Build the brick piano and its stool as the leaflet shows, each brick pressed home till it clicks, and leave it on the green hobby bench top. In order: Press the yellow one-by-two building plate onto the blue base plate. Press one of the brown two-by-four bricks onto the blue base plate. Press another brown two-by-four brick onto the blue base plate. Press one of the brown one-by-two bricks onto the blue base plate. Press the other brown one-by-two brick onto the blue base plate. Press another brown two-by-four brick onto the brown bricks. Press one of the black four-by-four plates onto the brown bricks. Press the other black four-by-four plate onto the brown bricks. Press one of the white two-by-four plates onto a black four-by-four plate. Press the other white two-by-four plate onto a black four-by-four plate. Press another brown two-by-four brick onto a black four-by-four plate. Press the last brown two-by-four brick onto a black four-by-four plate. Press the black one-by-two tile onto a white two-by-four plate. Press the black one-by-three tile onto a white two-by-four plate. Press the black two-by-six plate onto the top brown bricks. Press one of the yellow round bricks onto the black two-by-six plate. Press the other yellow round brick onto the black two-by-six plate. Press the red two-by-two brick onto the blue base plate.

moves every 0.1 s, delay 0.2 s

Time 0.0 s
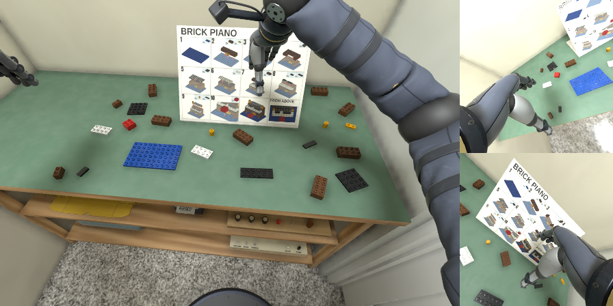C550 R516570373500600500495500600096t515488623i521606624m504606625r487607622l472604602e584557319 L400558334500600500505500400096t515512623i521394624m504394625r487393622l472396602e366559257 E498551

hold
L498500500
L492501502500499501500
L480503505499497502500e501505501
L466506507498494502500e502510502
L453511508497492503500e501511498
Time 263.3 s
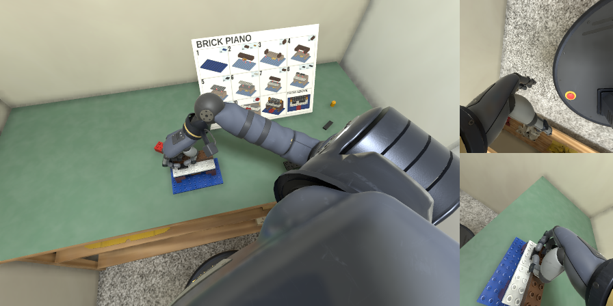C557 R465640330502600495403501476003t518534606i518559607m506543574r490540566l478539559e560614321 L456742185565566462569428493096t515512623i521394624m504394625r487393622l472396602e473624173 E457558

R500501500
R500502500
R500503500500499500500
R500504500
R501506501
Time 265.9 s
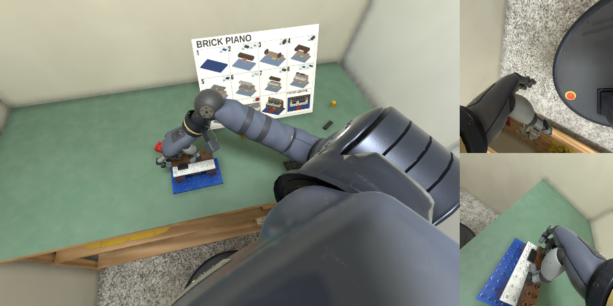C557 R465636330501600496404500472035t515514612i514586613m506543574r490540566l479539559e559614323 L456742185565566462569428493096t515512623i521394624m504394625r487393622l472396602e473624173 E457558

R527491522502492501500t501499500e519487507
R533502527502491501500e527486503
R537509531503491501500
R538511532503491501500
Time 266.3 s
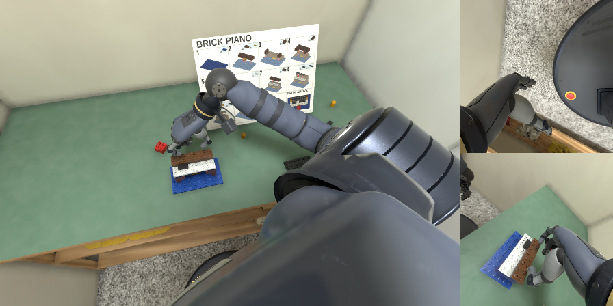C557 R474629338500600499407500462037t515511613i515583614m506543574r490540566l479539559e564608328 L456742185565566462569428493096t515512623i521394624m504394625r487393622l472396602e473624173 E457558

R538513531503491501500
R537512531503491501500
R534511528502491501500
R530510525502492501500
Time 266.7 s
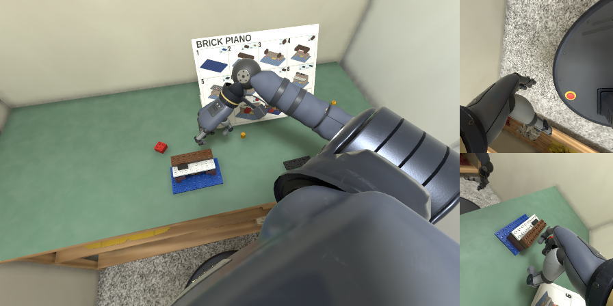C557 R488634350498600503413500451037t515511613i515583614m506543574r490540566l479539559e576601328 L456742185565566462569428493096t515512623i521394624m504394625r487393622l472396602e473624173 E457558

R524508520502494501500
R519506516502495501500
R513504511
R508502506501498500500
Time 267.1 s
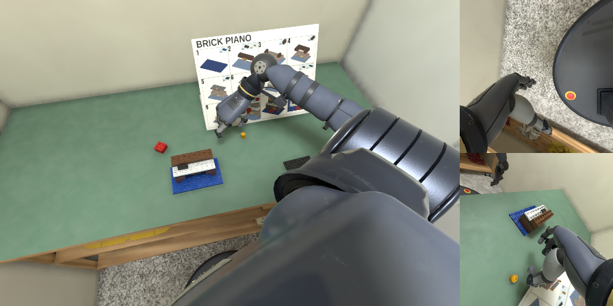C557 R502638362495600506419499441037t515511613i515583614m506543574r490540566l479539559e582597328 L456742185565566462569428493096t515512623i521394624m504394625r487393622l472396602e473624173 E457558

R503501502
hold
hold
hold
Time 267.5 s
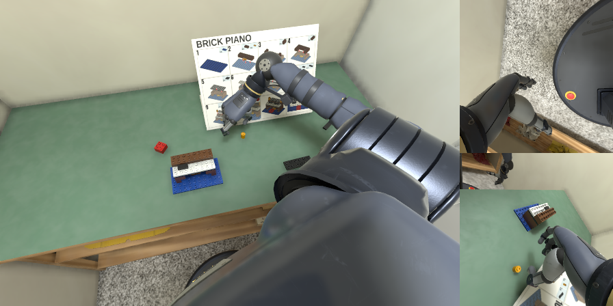C557 R505639365494600507421500439037t515511613i515583614m506543574r490540566l479539559e583596328 L456742185565566462569428493096t515512623i521394624m504394625r487393622l472396602e473624173 E457558

R500500500 B500500495
B500500482
B500500464
R502500500 B500500448
L500500501 B500500439
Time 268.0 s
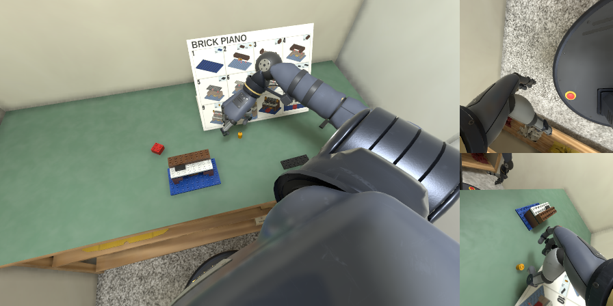C557 R505639365494600507421500439037t515511613i515583614m506543574r490540566l479539559e582596329 L456742185565566462569428493096t515512623i521394624m504394625r487393622l472396602e474624173 E457558

B500500437
B500500443
B500500454
B500500470
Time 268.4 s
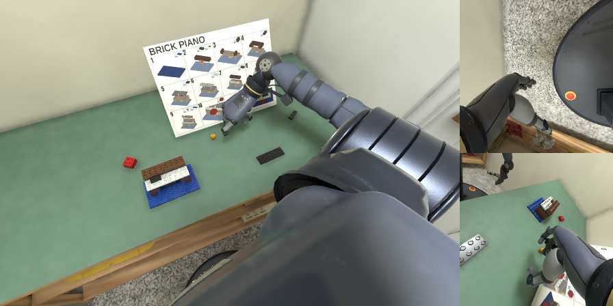C557 R505639365494600507421500439037t515511613i515583614m506543574r490540566l479539559e581596329 L456742185565566462569428493096t515512623i521394624m504394625r487393622l472396602e474624172 E457558

R499500500 L500500499 B500500487
R498500500
L500500499
hold
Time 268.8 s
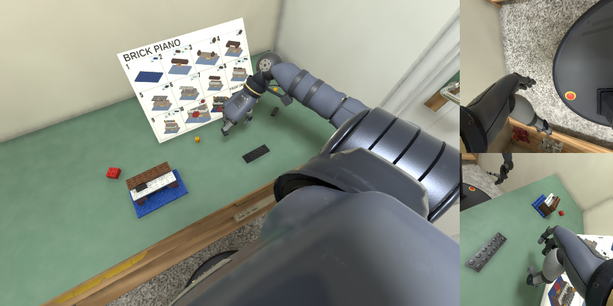C557 R505639365494600507421500439037t515511613i515583614m506543574r490540566l479539559e583596328 L456742185565566462569428493096t515512623i521394624m504394625r487393622l472396602e473624173 E457558

hold
R501500500
R503500503500499500500
R507500507501498501500
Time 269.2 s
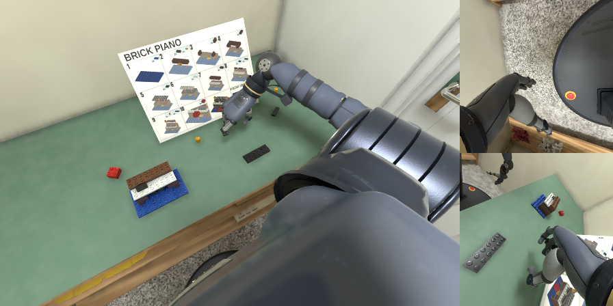C557 R505639365494600507421500439037t515511613i515583614m506543574r490540566l479539559e583596328 L456742185565566462569428493096t515512623i521394624m504394625r487393622l472396602e473624173 E457558

R515501513501496501500
R523502519501493501500
R531502527502491502500
R536503531503490502500
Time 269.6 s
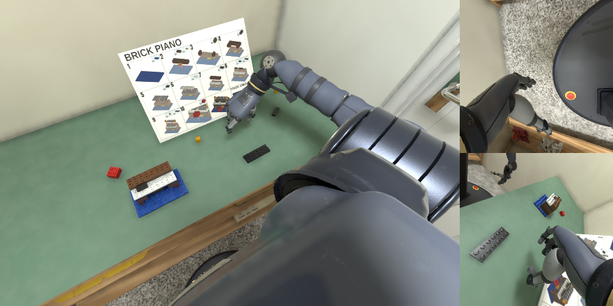C557 R510639369493599508424500435037t515511613i515583614m506543574r490540566l479539559e584595328 L456742185565566462569428493096t515512623i521394624m504394625r487393622l472396602e473624173 E457558

R538503533503489502500
R539503534503489502500
R538503534502489502500
R538503533502489502500
